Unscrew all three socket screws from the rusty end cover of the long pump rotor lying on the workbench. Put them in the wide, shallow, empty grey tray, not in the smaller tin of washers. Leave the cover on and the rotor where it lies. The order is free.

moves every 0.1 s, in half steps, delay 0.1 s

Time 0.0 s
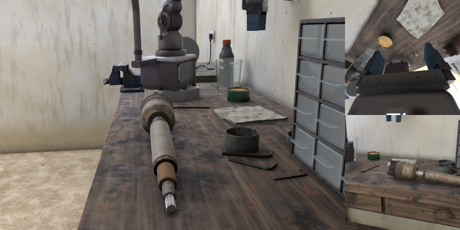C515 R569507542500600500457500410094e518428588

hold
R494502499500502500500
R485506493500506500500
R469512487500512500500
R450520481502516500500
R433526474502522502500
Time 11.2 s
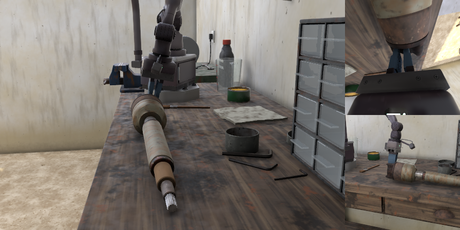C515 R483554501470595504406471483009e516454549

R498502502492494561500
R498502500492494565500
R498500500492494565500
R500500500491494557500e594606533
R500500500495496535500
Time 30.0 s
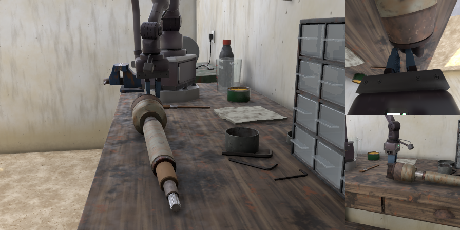C515 R483554501499600508401500485017e502452547

hold
R498504502500498520484
R498504502496496545500
R500504504493494571500e620526513
R498504502489492595500e644554519
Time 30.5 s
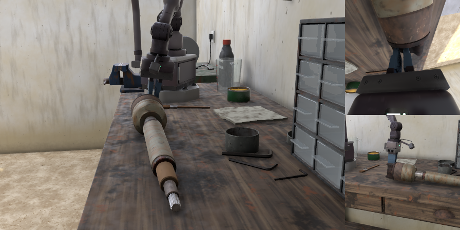C515 R483554501468595504406469483009e517454549

R498506502486490606500e665600525
R496504502486490604500e654636532
R498502500491492571500e591604524
hold
R498502500502500504500
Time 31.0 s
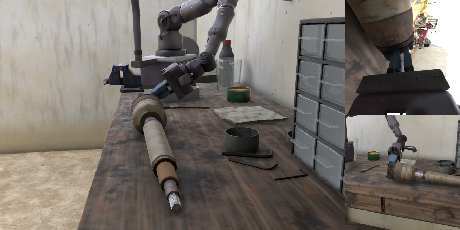C515 R483554501414550490452414486009e547477555

hold
R500502500502500500510
R500502500503500488508
R500500500505502471500
R502500502509506445500
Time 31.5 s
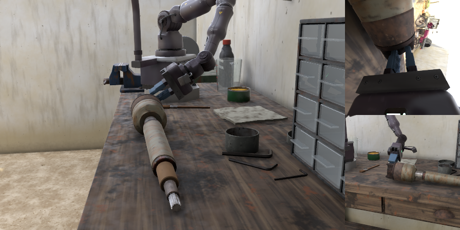C515 R483554501419559493443420484017e543472554

R502500502512508416500
R502498500515508404500e337402477
R500496498513508404500e352442486
R500498498509506423500e388476488
R500500498505504447500e431496490
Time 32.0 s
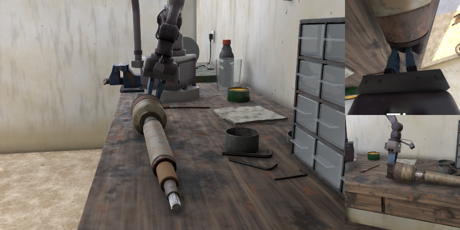C515 R483554501480598506403481484017e512453548

R502502498503502472500e467504493
hold
hold
hold
R500504502498498520484
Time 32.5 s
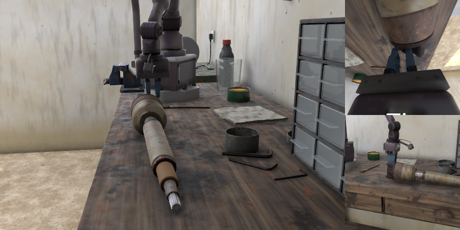C515 R483554501499600508401500485017e502452547

R498504502496496545500
R498504504493494571500e618526513
R496504504489492595500e644554519
R498506504486490606500e665600525
R496504502486490604500e654636532
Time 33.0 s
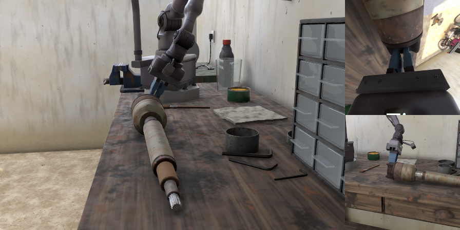C515 R483554501434575496427434484009e536464552

R498502502491492571500e591604524
R498502500499498528500
hold
hold
R500502502503500486510
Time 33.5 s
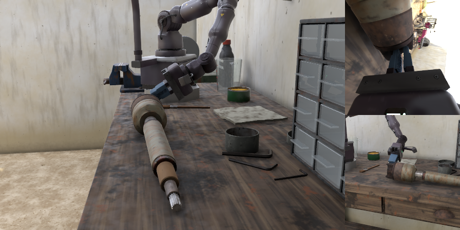C515 R483554501414550491452414486009e547478555

R500502502507502467508
R500500500510506439500
R502500502514508412500e351384472
R502498500515508402500e337406479
R500496498513508406500e352448486
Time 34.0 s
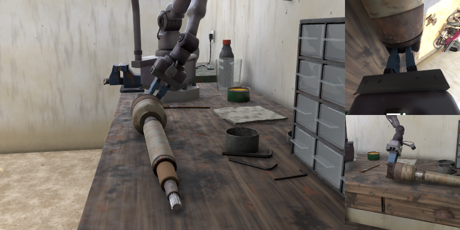C515 R483554502452588501414453483017e527459550

R500498496509506427500e395480490
R502500498505504451500e439498492
R502502500502502476500e473502494
hold
hold
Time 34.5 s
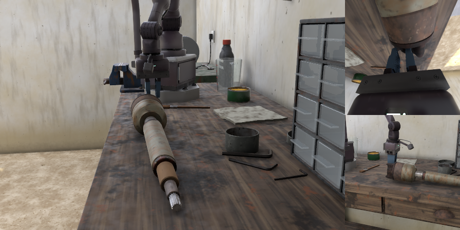C515 R483554501499600508401500485017e502452547

R500504502498498520483
R498504502496496545500
R498504502493494573500e616526511
R496504502489492595500e642554519
R500506504488490604500e665600525
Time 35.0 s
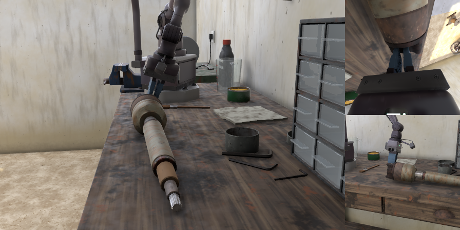C515 R483554501450586500415450483009e526458550

R498504502486490604500e647632530
R498502500491492571500e584598520
R498500500499498528500
R498500500500500504500
hold
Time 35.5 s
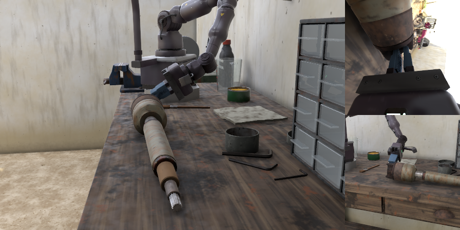C515 R483554501414550491452414486009e547477555

hold
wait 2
R500502500505502486510
R500502502507504467508
R500502502511506441500
R502500502512508416500
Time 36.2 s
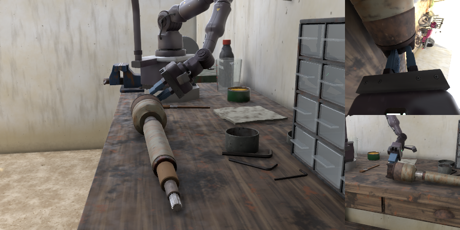C515 R483554501420560493441421484017e542471553

R500498500513508404500e340408481
R500496498513508406500e354446487
R502498496509506425500e393478490
R502500496505504449500e435498492
R500502500502500474500e469502495
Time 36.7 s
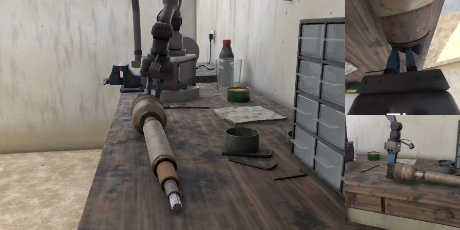C515 R483554501491599508401493485017e503452547

R500502500
hold
hold
R500504500500500520483
R498504502496498545500
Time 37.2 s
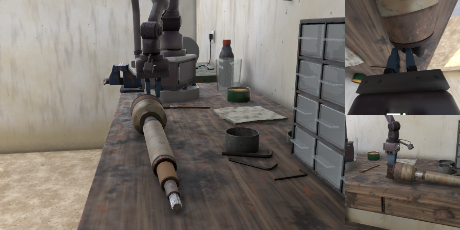C515 R483554501499600508401500484017e501452547

R498504504491494571500e616522511
R496504504488492591500e638550517
R498506504487490602500e661594523
R496504502488490606500e655634530
R498502502491494575500e597608523
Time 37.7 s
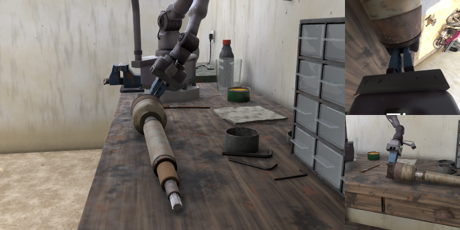C515 R483554501435576496425436484009e534463552

R498502500497496532500e531548507
Re502510500
hold
R500502502502500500510
R500502502503502490508
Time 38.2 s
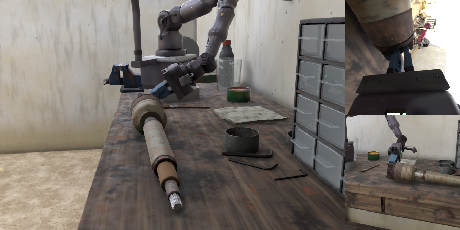C515 R483554501414550491452414486009e547477555

R500500500506502473500
R500500500509504447500
R502500502513508420500
R502498500513510406500e339400479
R500496498513508402500e348438486
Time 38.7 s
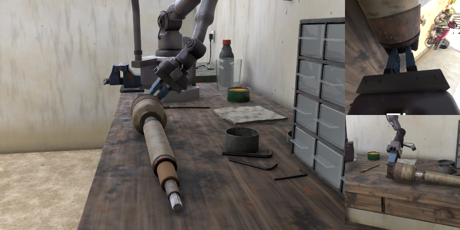C515 R483554502447585500417447483017e520455549

R500498496510506419500e382472489
R502500496505504445500e427496491
R502502500503502470500e463502493
hold
hold
